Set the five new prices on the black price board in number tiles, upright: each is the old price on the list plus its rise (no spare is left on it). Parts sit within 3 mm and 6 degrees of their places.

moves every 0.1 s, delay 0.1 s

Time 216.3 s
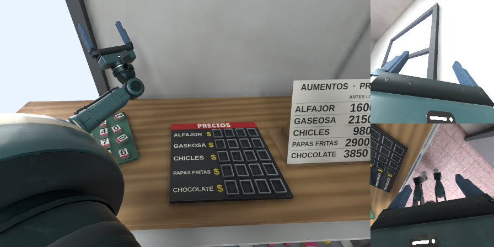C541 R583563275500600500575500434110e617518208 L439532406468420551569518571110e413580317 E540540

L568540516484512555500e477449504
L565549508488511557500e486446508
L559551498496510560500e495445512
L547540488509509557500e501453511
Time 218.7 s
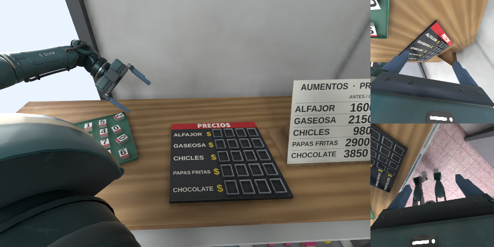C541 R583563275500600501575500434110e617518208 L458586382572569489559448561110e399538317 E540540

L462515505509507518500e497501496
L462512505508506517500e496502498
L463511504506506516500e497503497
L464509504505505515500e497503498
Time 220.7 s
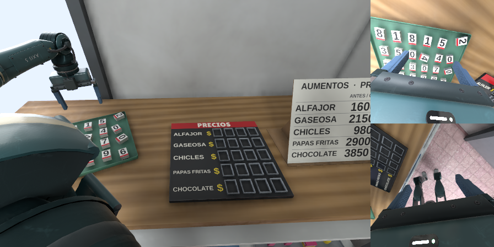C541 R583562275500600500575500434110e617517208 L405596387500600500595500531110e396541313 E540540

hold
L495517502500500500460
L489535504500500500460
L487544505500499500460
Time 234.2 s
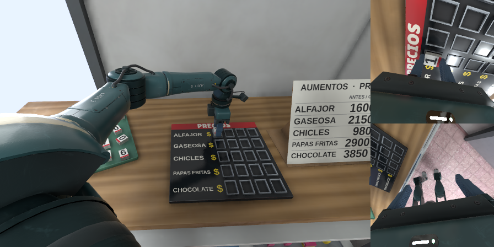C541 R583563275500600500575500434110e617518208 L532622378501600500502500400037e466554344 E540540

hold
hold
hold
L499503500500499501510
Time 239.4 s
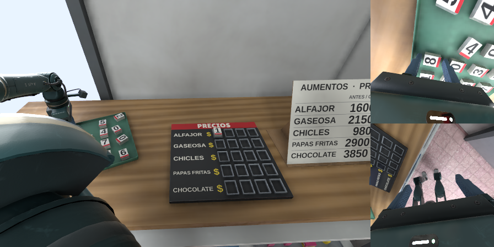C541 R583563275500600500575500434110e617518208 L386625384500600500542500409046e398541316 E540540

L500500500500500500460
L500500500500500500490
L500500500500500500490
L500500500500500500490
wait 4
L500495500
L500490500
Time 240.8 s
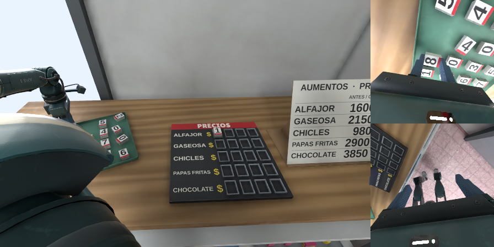C541 R583563275500600500575500434110e617518208 L387619384500600500541500409037e396540314 E540540

L535492499500503500500
L549493498500504500500
L558493498500504499500
L562493499500504499500
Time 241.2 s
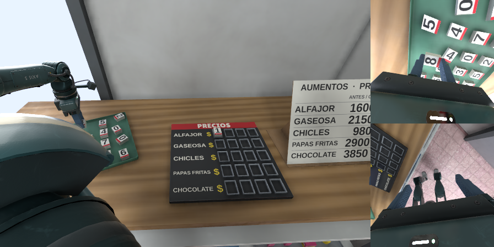C541 R583563275500600500575500434110e617518208 L401615383499600500538500408037e395539312 E540540

L564494499500505500500
L564495498500505500500
L563497498500505499500
L563499498499505499500
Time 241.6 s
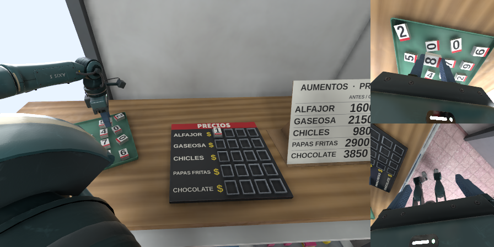C541 R583563275500600500575500434110e617518208 L429613382500600500532500405037e398540316 E540540

L564500498499504500500
L564500498500504500500
L563499499500505499500e529506526
L563499498500505499500e533505526
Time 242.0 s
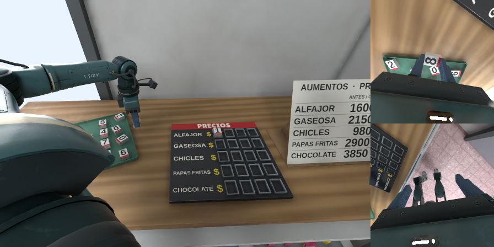C541 R583563275500600500575500434110e617518208 L456612381500600500525500403037e408544326 E540540

L563499498500505500500e538505526
L563500498500505500500
L563499499500505499500
L563500498501504499500
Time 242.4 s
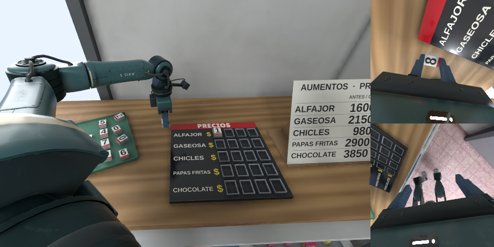C541 R583563275500600500575500434110e617518208 L484612380500600499518499402037e424546337 E540540

L563501498501504500500
L564503498500505500500
L564504499500505499500
L562505498500505499500
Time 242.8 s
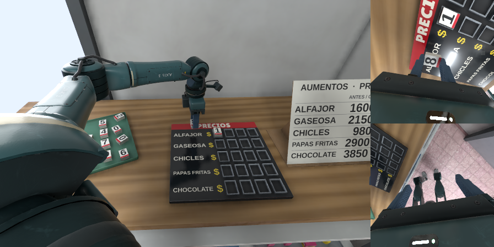C541 R583563275500600500575500434110e617518208 L512613379500600499511499401037e447549344 E540540

L557506498501504500500
L550507499501504500500
L536507500
L521507500500502499500
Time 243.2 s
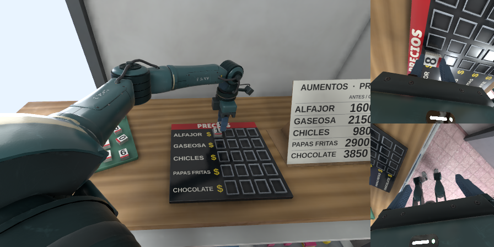C541 R583563275500600500575500434110e617518208 L537615378500600499504499400037e472552344 E540540

L509504500
hold
hold
hold
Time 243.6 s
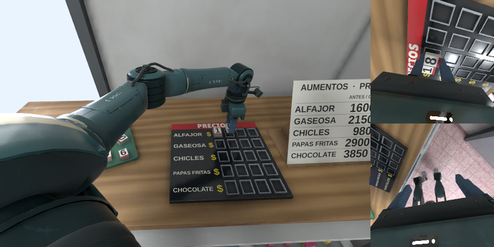C541 R583563275500600500575500434110e617518208 L543617378500600500502500400037e478553342 E540540

L500504501
L501507502500499500500
L501509501
L500509500
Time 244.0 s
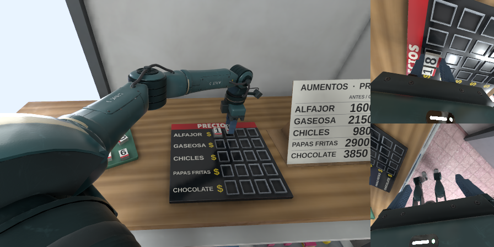C541 R583563275500600500575500434110e617518208 L543619378500600499503499400037e479554342 E540540

L500509500
L500508500
L500507500
L500507500
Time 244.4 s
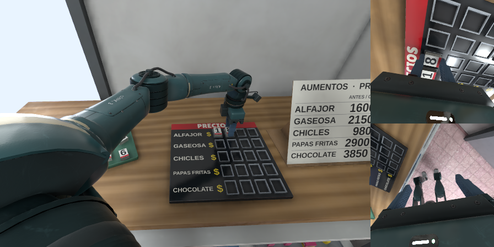C541 R583563275500600500575500434110e617518208 L543623378501600500503500400037e479555341 E540540

hold
hold
L499503500500500500510
L499502500500500500509
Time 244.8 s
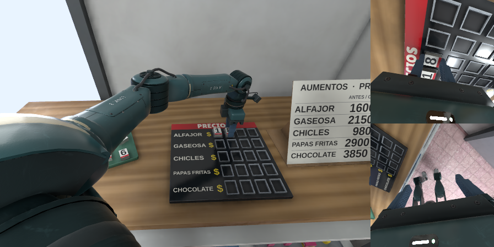C541 R583563275500600501575500434110e617518208 L544623378500600500503500400037e480556341 E540540

hold
L500499500
L501494500
L500489501
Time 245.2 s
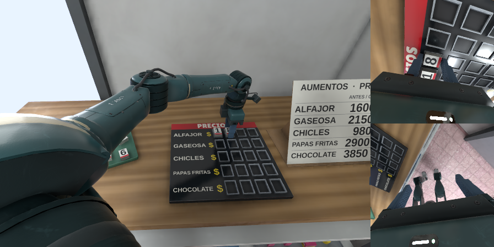C541 R583563275500600500575500434110e617518208 L543623378500600500503500400046e479556341 E540540

L500485500
L499483500
L492486501
L482490502500499499506
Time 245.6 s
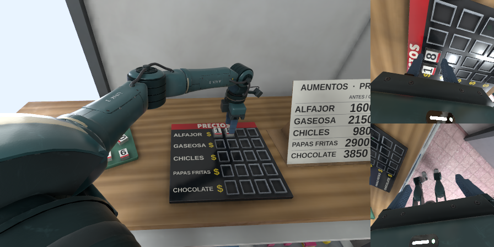C541 R583563275500600500575500434110e617518208 L543617378500600500503500400046e478553342 E540540

L465491504500498498500
L450491506500497498500e447492506
L440492508500496498500e441491502
L436494508500496497500
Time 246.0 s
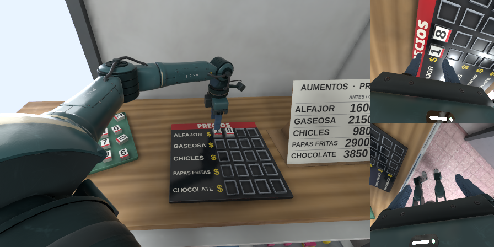C541 R583563275500600500575500434110e617518208 L526613380503600501507500400052e462550345 E540540

L436496507500496497500
L436498507500496497500
L436499508500496497500
L435499508500497498500
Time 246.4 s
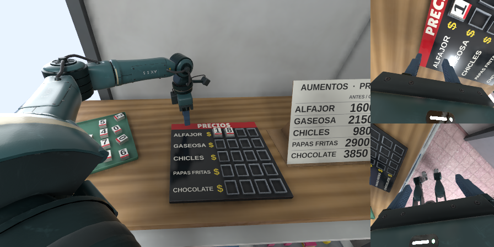C541 R583563275500600500575500434110e617518208 L497611384508600502513500401052e435548342 E540540

L435500507500497498500
L436500508500496497500
L436500508500496497500
L436500508500496498500
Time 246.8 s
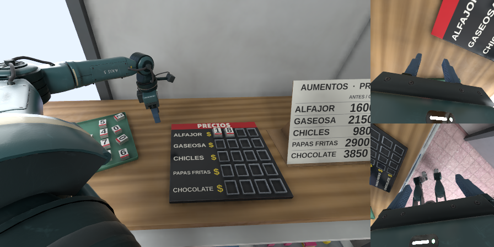C541 R583563275500600500575500434110e617518208 L469611388512599502519500402052e415546332 E540540

L435500508500496498500
L436501508501496497500
L436504508501496497500
L437506508501496498500
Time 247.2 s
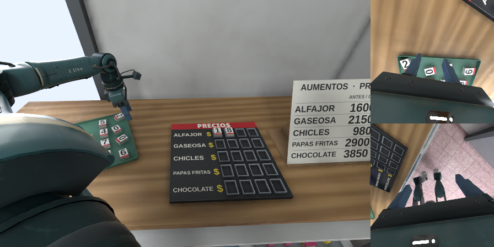C541 R583563275500600501575500434110e617518208 L441611391517599504524500403052e404543323 E540540

L441507507501497498500
L449508506501497498500
L463509504
L478508502500499500500
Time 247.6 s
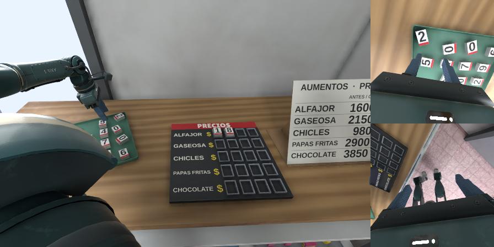C541 R583563275500600501575500434110e617518208 L417614395520598506529500404052e400541319 E540540

L490505501500499500500
hold
hold
hold
hold
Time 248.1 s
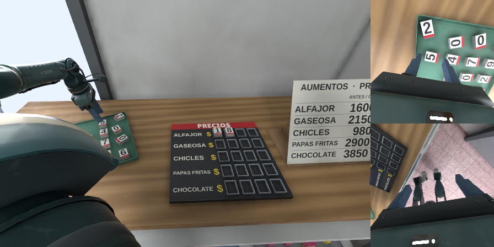C541 R583563275500600500575500434110e617518208 L413616395520598506530500405052e401542320 E540540

L500505500
L500511500
L501515500
L501515500
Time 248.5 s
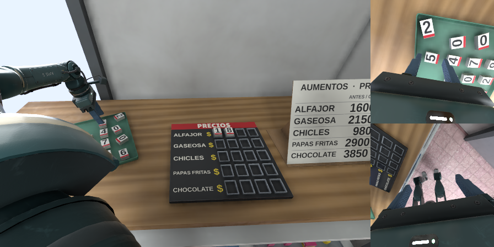C541 R583563275500600500575500434110e617518208 L413619395520598506530500405052e401542320 E540540

L501513499
L499510500
L499507500
L500505500
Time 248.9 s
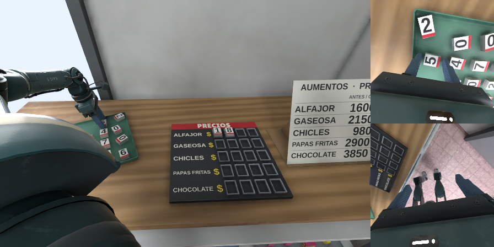C541 R583563275500600500575500434110e617518208 L413624395520598506530500405052e403543322 E540540

hold
hold
L500500500500499500460
L500500500500499500460
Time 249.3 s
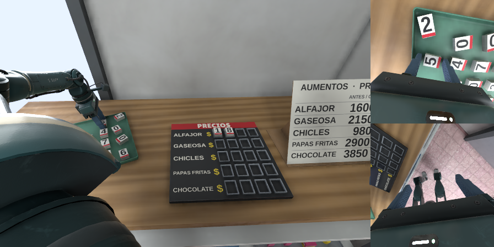C541 R583563275500600500575500434110e617518208 L413625395520598506530500405052e403544322 E540540

L500500500500500500460
L500500500500501500460
hold
hold
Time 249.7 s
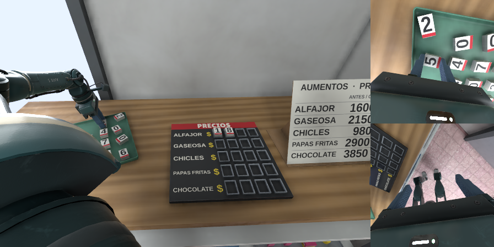C541 R583563275500600500575500434110e617518208 L413625395520598506530500405037e403544322 E540540

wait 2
L500495500
L500489500
L500485500
L501483500
